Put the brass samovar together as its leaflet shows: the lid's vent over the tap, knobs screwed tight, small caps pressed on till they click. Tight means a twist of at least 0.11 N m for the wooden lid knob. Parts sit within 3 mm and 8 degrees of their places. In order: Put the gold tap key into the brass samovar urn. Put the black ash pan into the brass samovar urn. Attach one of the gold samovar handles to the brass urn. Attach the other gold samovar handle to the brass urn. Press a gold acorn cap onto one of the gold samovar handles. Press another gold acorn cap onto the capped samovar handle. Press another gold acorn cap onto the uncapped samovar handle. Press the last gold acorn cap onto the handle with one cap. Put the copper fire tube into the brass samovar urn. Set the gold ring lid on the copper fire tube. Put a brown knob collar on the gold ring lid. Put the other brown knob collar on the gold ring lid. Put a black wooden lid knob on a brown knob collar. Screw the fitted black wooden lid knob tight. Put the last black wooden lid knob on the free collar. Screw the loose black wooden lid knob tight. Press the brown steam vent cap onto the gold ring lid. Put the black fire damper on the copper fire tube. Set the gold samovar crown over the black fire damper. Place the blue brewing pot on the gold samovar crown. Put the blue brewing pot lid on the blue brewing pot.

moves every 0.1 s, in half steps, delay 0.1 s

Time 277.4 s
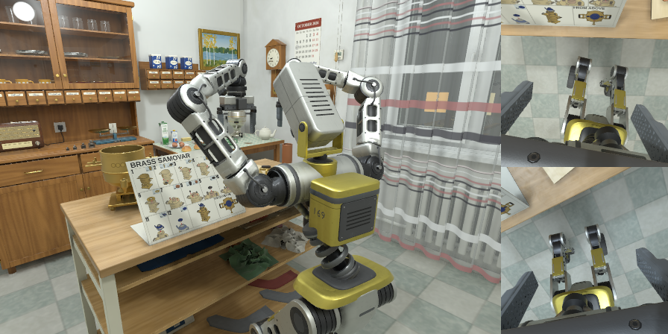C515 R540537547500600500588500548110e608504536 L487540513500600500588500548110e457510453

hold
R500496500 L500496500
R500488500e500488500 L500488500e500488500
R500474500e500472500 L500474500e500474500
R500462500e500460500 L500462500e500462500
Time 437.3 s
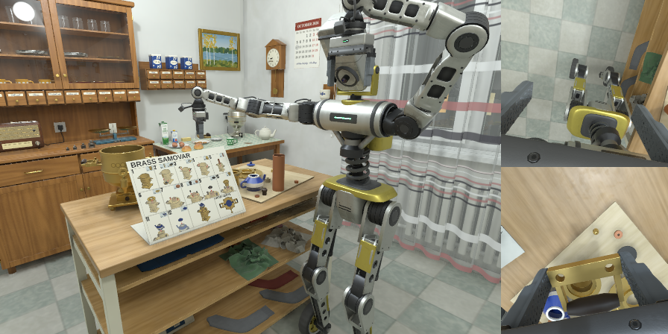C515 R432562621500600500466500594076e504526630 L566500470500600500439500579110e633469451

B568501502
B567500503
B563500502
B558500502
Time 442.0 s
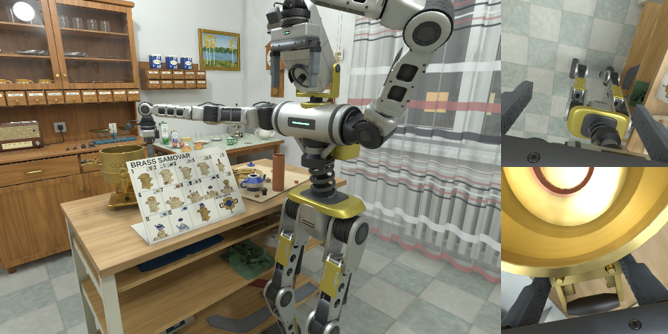C515 R384577582500600500465500594076e456530590 L525500436500600500438500579110e589469417

hold
hold
R500492500
R500480500
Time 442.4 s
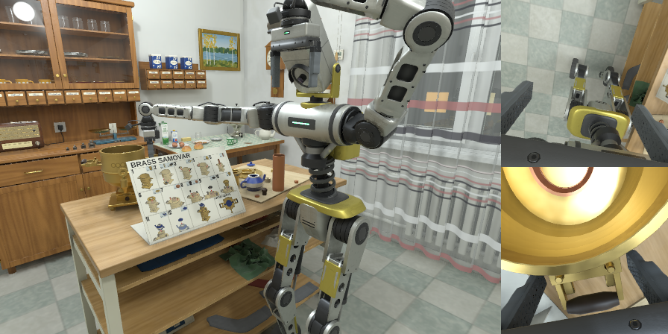C515 R385578582500600500465500594090e456530591 L525500436500600500438500579110e589469417

R500464500
R499448502500502500500
R499440506500508500500
R499440508501520498500
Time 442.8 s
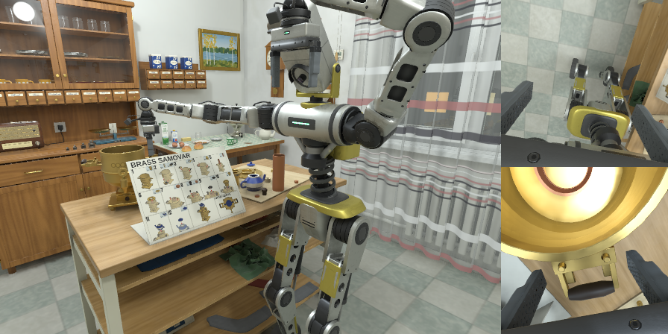C515 R385570582500600500466500594090e455529590 L525500436500600500438500579110e589469417

R500448511501524498460
R500460509500520500460
R500476509500514500460
R500492504500506500479
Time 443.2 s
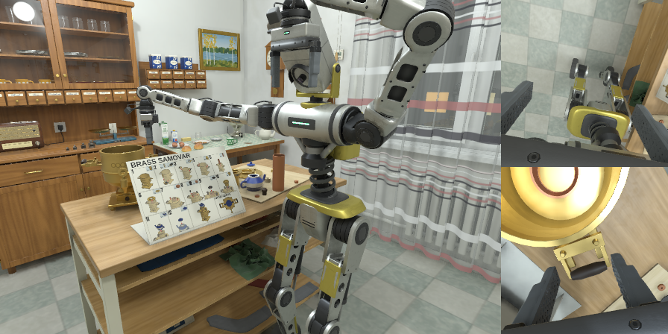C515 R385559584500600500479500598049e454525587 L525500436500600500438500579110e589469417

hold
hold
R500500500
hold
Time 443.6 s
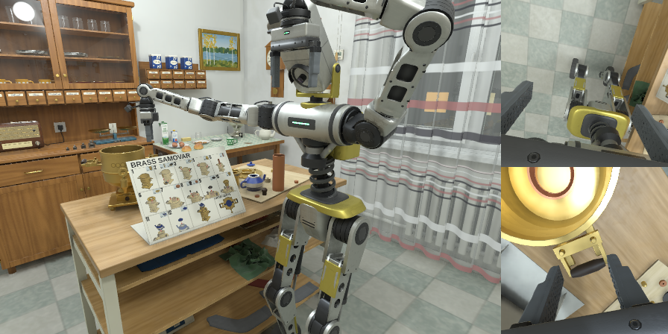C515 R385558584500600500482500598046e453525587 L525500436500600500438500579110e589469417

hold
hold
B496500500
B487500500
B474500500
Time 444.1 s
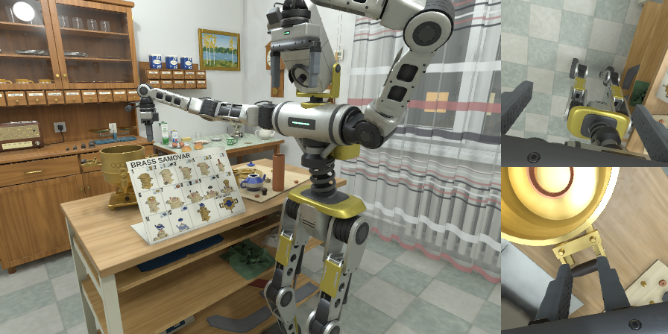C515 R385558585500600500482500598028e454525587 L525500436500600500438500579110e590469417

B461500500
B450500500
B442500500
B437500499
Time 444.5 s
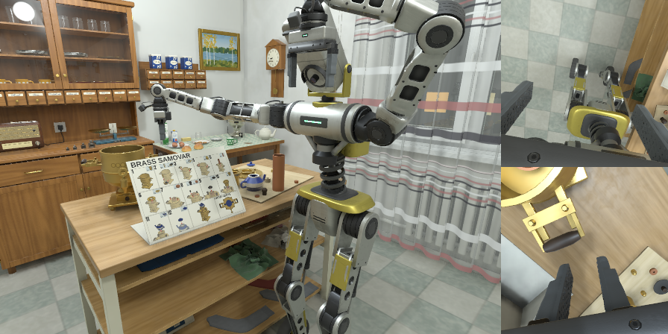C515 R399558596500600500482500598028e465525596 L539500447500600500438500579110e601469426

B436500499
B438500500
R498500499 B444500500
B453500500
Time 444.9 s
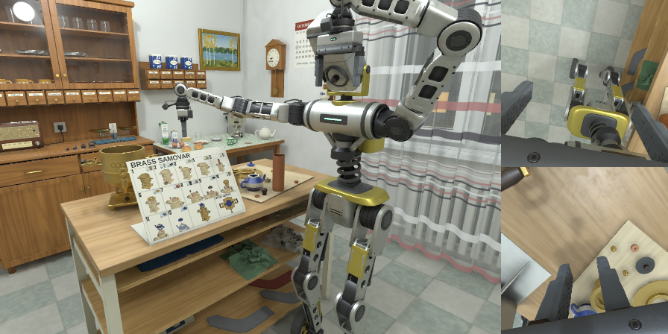C515 R420558613500600500482500598028e487525613 L560499465500600500438500579110e622469443

B463500500
B476500500
B489500500
hold
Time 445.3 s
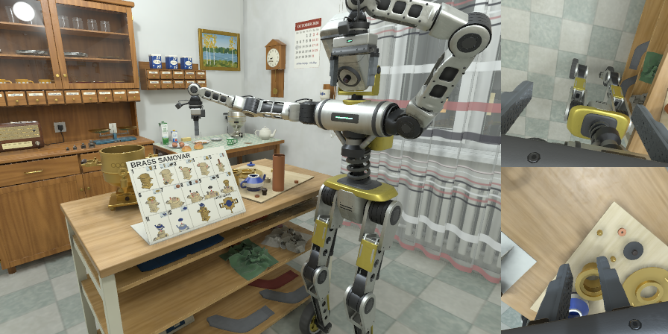C515 R432558622500600500482500598028e500525623 L572499474500600500438500579110e636469453

hold
hold
hold
hold
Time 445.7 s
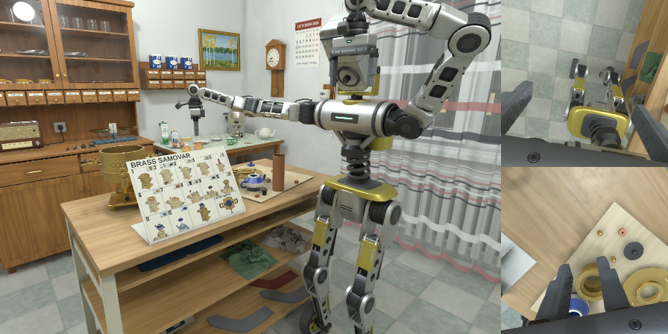C515 R431558621500600500482500598028e500525623 L571500473500600500438500579110e636469453

hold
R501514503
R506530507
R510550513
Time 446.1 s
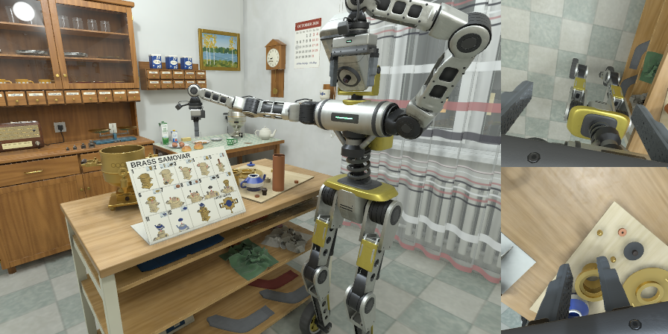C515 R431560622500600500482500598028e500525624 L571500473500600500438500579110e636469453

R511564514
R513580516
R515590520
R517594521
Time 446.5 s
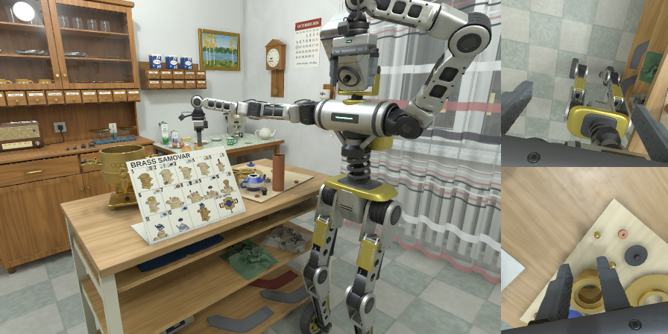C515 R434575625500600500482500598028e504529630 L571500473500600500438500579110e636469453

R515594520
R515594520
R515592520
R513582516
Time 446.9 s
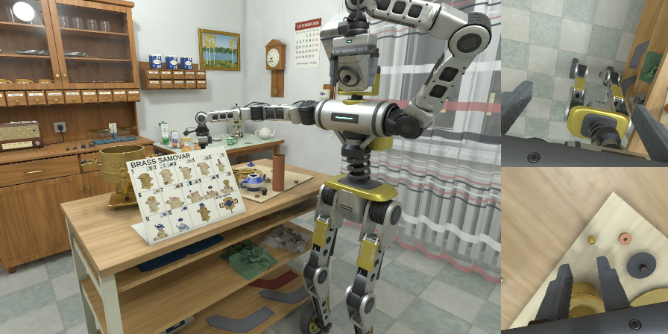C515 R437595629500600500482500598028e509532635 L571500473500600500438500579110e636469453

R510568513
R508552508
R505536504
R500518500
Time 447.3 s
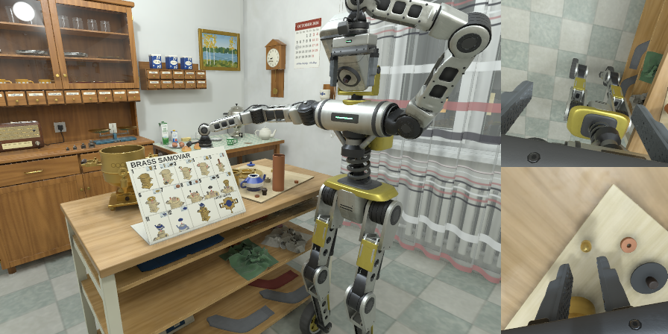C515 R440609632500600500482500598028e509535635 L571500473500600500438500579110e636469453

hold
R500500500
hold
R500502500
R500518500
R501536503
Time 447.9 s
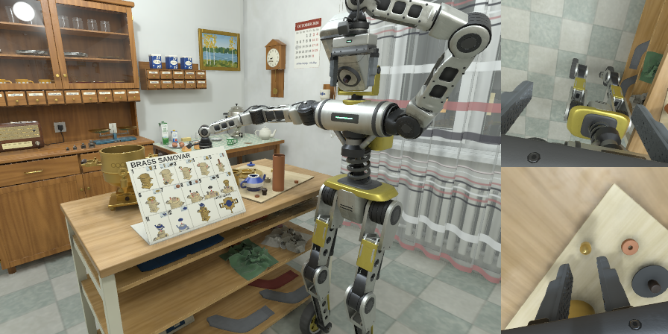C515 R439610632500600500482500598028e509535635 L571500473500600500438500579110e636469453

R501552503
R499558502
R500552500
R500540500
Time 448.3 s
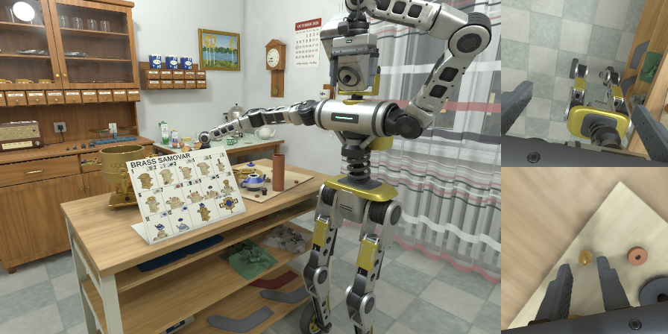C515 R440620632500600500482500598028e507540632 L571500473500600500438500579110e636469453

R500522500
R499508502
hold
hold
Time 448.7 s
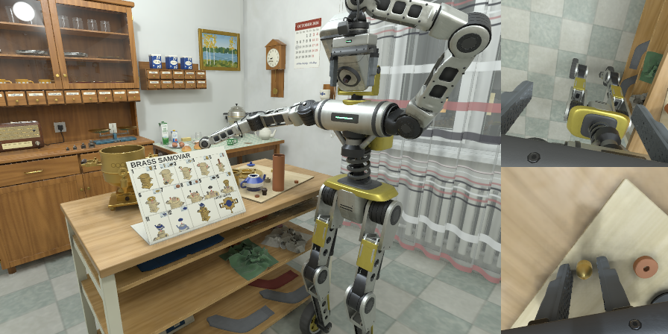C515 R440626632500600500482500598028e506543630 L571500473500600500438500579110e636469453

R501500498500500500472
hold
R500500500
hold
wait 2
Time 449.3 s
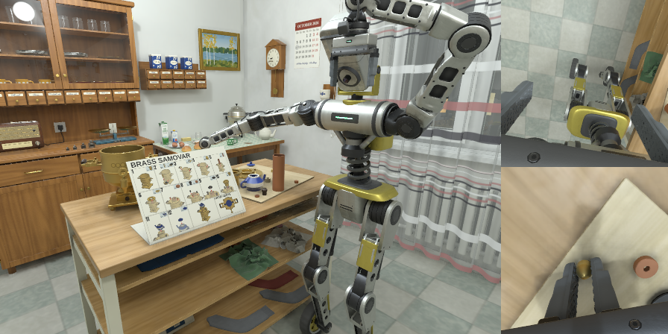C515 R440626632500600500482500598016e506543630 L571500473500600500438500579110e636469453

R500482500
R500462500
R500436504
R499418508500502500500
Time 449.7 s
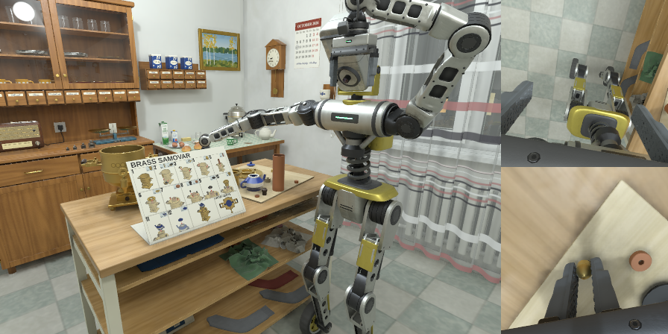C515 R440620632500600500482500598016e507540631 L571500473500600500438500579110e636469453

R491404516500508500500
R486398522500516500500
R486396533500520500500
R489398541501520498500
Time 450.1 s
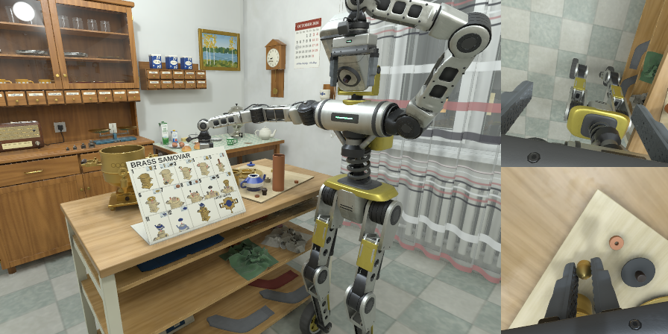C515 R438600636500600500490500599016e509534635 L571500473500600500438500579110e636469453

R496400549501520498500
R502402551500520500500
R511406555500520500500
R518412558500518500500
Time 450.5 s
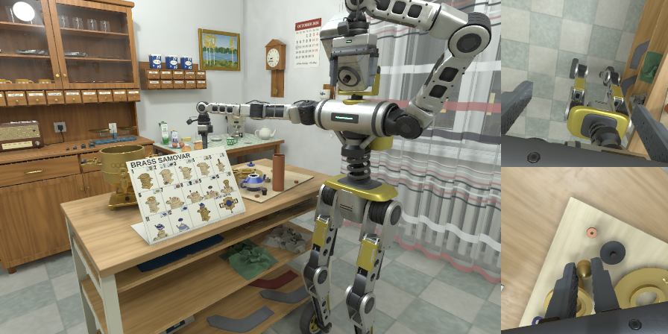C515 R437578646500600500505500600016e508531635 L571500473500600500438500579110e636469453

R523424558502516501500
R525436552502514501500
R519452541501510498500
R510466526501506498500
